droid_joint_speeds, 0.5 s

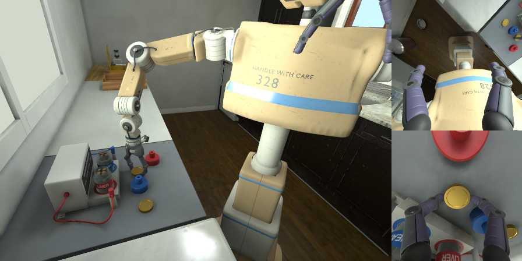R joints 66 68 -116 86 -41 -6 21, 263 -508 20, 0 0 -100, 6 100 0, 51, tips 0 -33 146, 0 34 147. L joints 170 -1 -125 91 -45 79 -80, 275 72 579, 0 0 -100, 0 -100 0, 126, tips 0 75 146, 0 -74 147. Torso joints 714. Base. Camera 759 2 609, -79 -37 -48, -45 89 6

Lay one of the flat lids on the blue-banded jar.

[0.47, 0.34, 0.29, 0.31, -0.73, 0.06, 0.30, 0.71, 0.000, 0.000, 0.000, 0.000, 0.000, 0.000, 0.00, 0.00, 0.00, 0.00, 0.00, 0.00, 0.00, 0.00, 0.000, 0.000, 0.000, 0.000, 0.000, 0.000, 0.000, 0.000, 0.000, 0.000]
